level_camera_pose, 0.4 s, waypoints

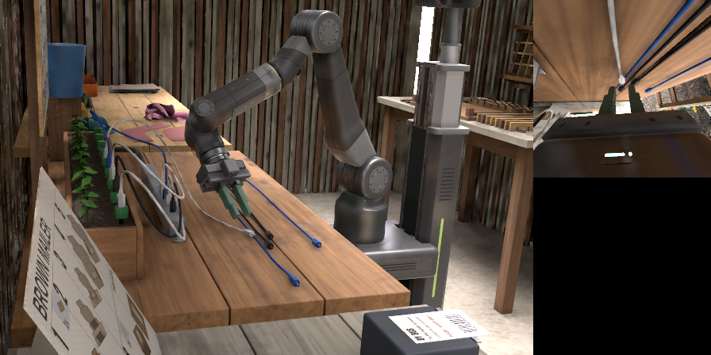R -37 426 1342, 46 69 -56, 77 0 63, 22. Base. Camera 1275, 1 25 97, 100 -5 0
R491606586546569444577500563022 B500500500

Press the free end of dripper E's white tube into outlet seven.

R494611581550565442576500565022
